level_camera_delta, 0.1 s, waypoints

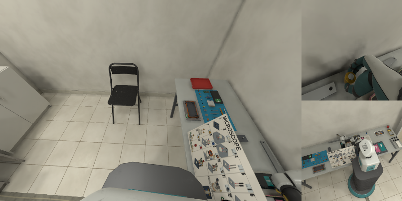R 759 745 20, 27 94 23, 64 0 -77, 28, tips 15 23 124, 24 66 125, 6 67 125, -10 41 61, -22 40 54. Base. Camera 783, 0 76 65, 100 0 0

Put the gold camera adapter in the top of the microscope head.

R500489501500499500485t500506499i500497499m500497499r500499500l500500500 B500500500
